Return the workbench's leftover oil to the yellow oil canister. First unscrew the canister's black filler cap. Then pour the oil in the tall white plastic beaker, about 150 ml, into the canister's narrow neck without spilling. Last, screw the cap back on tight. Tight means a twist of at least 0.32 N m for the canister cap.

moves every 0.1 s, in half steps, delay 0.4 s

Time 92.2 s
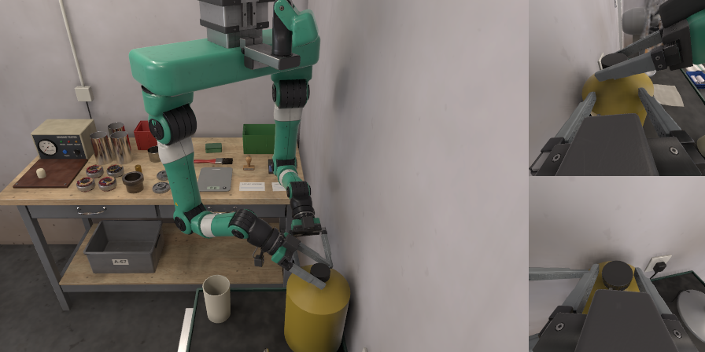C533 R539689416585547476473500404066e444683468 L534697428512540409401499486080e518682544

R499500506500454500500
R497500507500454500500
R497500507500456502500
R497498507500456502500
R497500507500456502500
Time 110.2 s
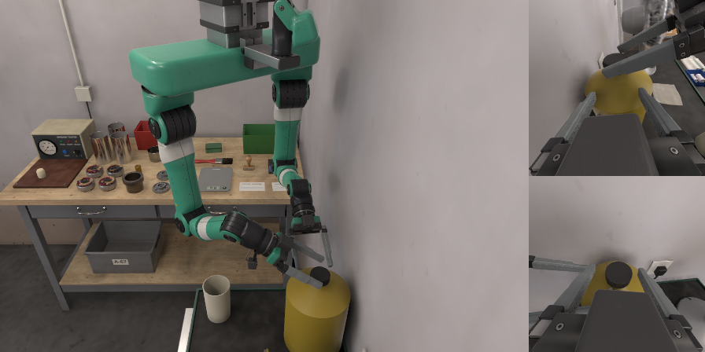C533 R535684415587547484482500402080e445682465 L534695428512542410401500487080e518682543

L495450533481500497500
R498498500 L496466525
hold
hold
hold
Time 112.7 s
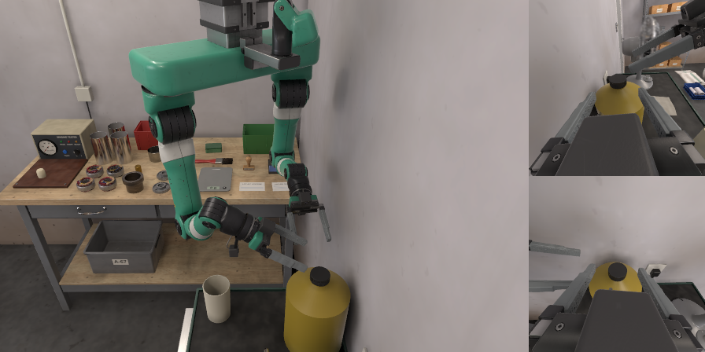C533 R525672416588547491490500401080e446682460 L533680437513528405401500487080e517679554

hold
hold
hold
hold
hold
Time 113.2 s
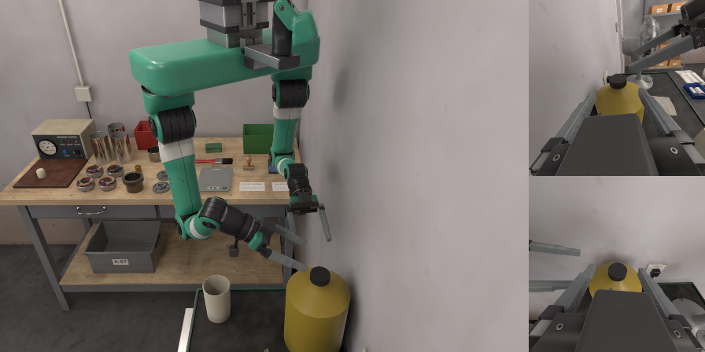C533 R525672416588547491490500401080e446682460 L533680437513528405401500487080e517679554

done
